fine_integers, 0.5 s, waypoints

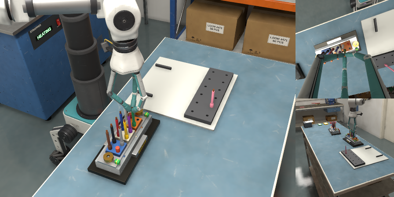R 501 -392 132, 0 0 -100, 73 69 0, 1, tips 0 -7 199, 7 4 199, -6 3 199. Base. Camera 868 -935 754, -37 64 -67, 89 46 -5
50087,-39249,13216,-12405,-28837,24,142,0,-677,19852,656,363,19909,-628,323,19896,0,0,0

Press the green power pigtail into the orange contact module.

50187,-39158,15182,-12416,-28850,21,334,0,-805,19871,783,429,19941,-729,390,19914,15,11,-1
